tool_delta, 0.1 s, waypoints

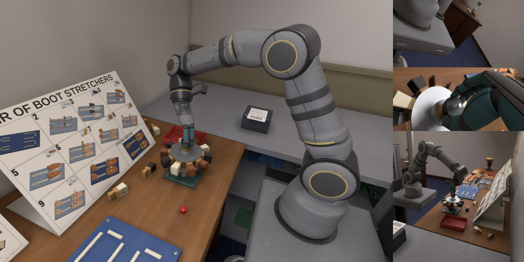R -9 356 514, 0 100 1, 16 0 -99, 27, tips 12 18 105, 21 58 106, 5 58 105. Base. Camera 486, 3 53 85, 100 -6 0

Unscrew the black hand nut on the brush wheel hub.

R500500500500500498503t500499500i500503500m500503500 B501500500
